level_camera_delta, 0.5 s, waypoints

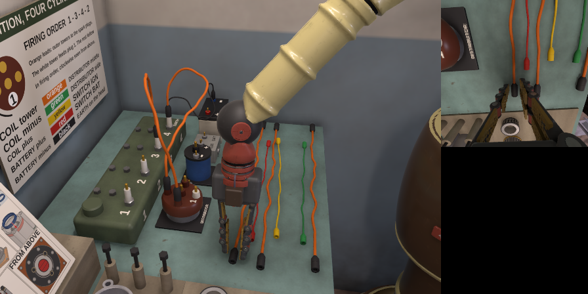R 27 641 595, -2 99 -12, 98 0 -19, 26. Base. Camera 1471, 0 55 83, 100 0 0

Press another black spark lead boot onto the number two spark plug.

R500509499500500500484 B500500500
